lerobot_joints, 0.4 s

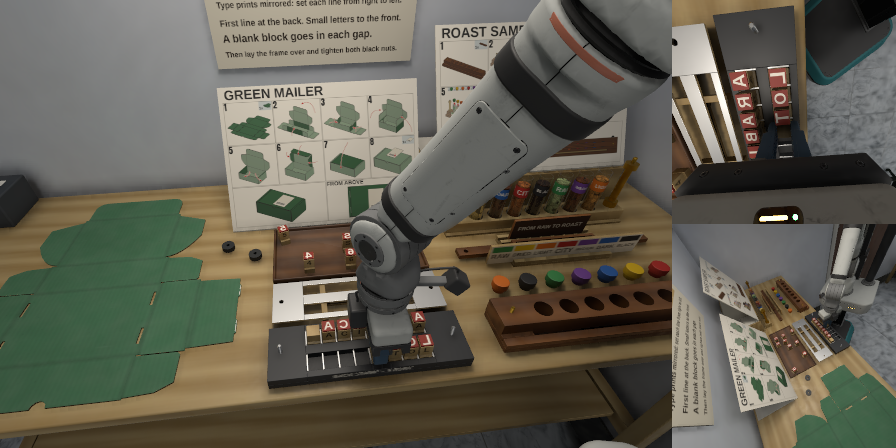R joints -4 15 135 0 30 -52, 418 26 40, 0 0 -100, -83 55 0, 18. Torso joints 419. Base. Camera 226 261 521, 60 -49 -63, -64 -77 -1
{"j1.pos": -4.3, "j2.pos": 15.3, "j3.pos": 134.8, "j4.pos": -0.5, "j5.pos": 30.0, "j6.pos": -51.6, "grip.pos": 16, "t1.pos": 418.9, "forward.pos": 0.0, "left.pos": 0.0, "turn_left.pos": 0.0}

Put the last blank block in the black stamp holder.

{"j1.pos": -4.3, "j2.pos": 15.3, "j3.pos": 134.8, "j4.pos": -0.5, "j5.pos": 29.9, "j6.pos": -51.5, "grip.pos": 30, "t1.pos": 418.9, "forward.pos": -0.2, "left.pos": 0.0, "turn_left.pos": 0.0}
